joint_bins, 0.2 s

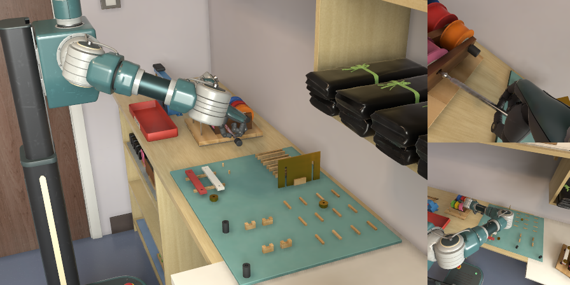R joints 69 27 -94 102 36 -81 88, 530 -4 57, -8 -4 -100, 99 -11 -8, 0, tips 17 35 106, 19 55 108, 7 44 65, -10 42 57, -22 41 52. Torso joints 711. Base. Camera -57 -1569 833, 28 86 -43, 94 -33 -4

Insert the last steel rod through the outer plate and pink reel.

128 126 128 127 128 127 128 0 128 128 128 128 128 128 128 128 128 128 128 128 128 128 128 128 128 128 128
